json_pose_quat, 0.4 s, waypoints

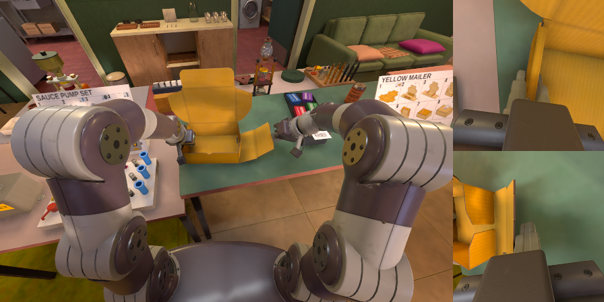R 496 -179 56, 38 48 -79, 18 -88 -45, 0. L 514 148 21, 52 -4 -85, -2 -100 3, 12. Base. Head 0 49. Camera 35 -17 528, 65 1 -76, 0 -100 -1
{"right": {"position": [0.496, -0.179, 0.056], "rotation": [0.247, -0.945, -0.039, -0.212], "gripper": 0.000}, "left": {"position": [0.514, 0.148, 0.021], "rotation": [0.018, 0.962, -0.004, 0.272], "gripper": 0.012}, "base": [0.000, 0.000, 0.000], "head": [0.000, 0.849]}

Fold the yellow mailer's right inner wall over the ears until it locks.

{"right": {"position": [0.508, -0.124, 0.102], "rotation": [0.247, -0.945, -0.040, -0.212]}, "left": {"position": [0.515, 0.147, 0.017], "rotation": [0.007, 0.961, -0.013, 0.276], "gripper": 0.003}}
